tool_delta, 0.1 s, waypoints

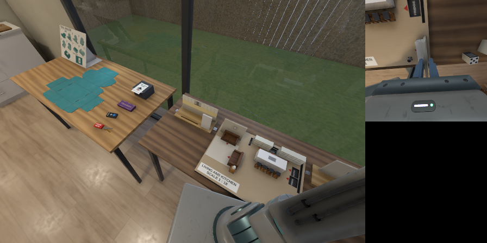R 500 629 85, -1 100 0, 84 0 -54, 13. Base. Camera 777, 0 78 63, 100 0 0

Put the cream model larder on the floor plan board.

R499500479500501500500 B500500500
